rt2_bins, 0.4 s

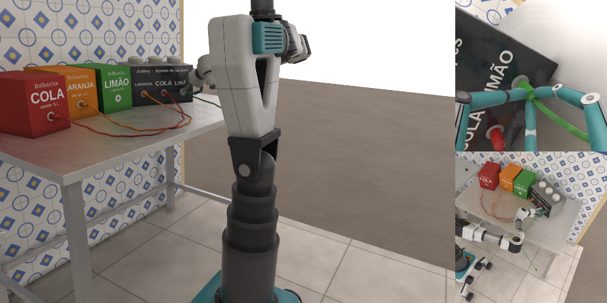R 663 -613 884, 72 -45 -54, -45 29 -84, 10, tips 0 -13 197, 10 4 199, -9 4 199. Base. Camera -330 768 1178, 45 -83 -33, -87 -49 4

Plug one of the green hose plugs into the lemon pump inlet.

0 135 125 130 128 128 128 255 128 128 128 128 128 128 128 128 128 128 128 128
